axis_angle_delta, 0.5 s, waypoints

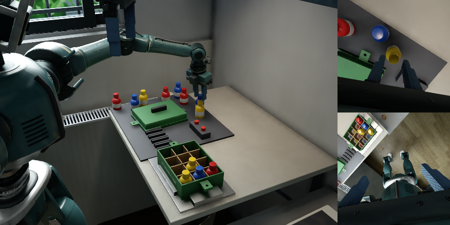R 351 -25 1410, 0 0 -100, 0 -100 0, 110. L 497 611 977, 9 11 -99, 76 -65 0, 36. Base. Camera 529 -637 1597, -12 86 -49, 99 13 -1

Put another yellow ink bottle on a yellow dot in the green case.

right position: 0.0 0.0 0.0
left position: 0.0 0.0 -3.0
base: 0.0 0.0 0.0
